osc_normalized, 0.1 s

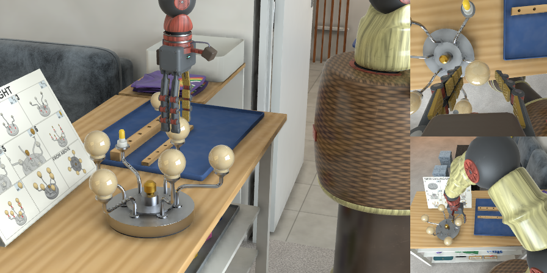R 544 183 1065, 0 0 -100, -38 -93 0, 71. Base. Camera 436 1673 1602, 3 -93 -36, -100 -3 0

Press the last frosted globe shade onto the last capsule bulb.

[0.000, -0.014, 0.100, 0.000, 0.000, 0.000, -0.12, 0.000, 0.000, 0.000]
